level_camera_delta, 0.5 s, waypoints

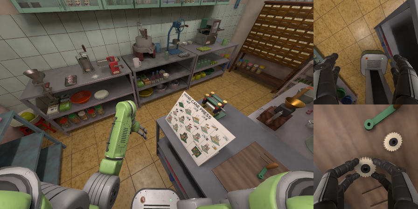R 560 652 7, 0 100 7, 100 0 -1, 29, tips 20 -22 145, 18 23 146, -18 20 145, -18 -22 145. L -145 623 324, 0 100 0, 100 0 -1, 126, tips 18 74 147, 18 -74 147, -18 -74 147, -18 74 147. Base. Camera 711, 0 72 69, 100 0 0

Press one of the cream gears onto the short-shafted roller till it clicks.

R488455628549473505485t498529486i501459477m501462479r501540478 L500500500500500500500 B500500500
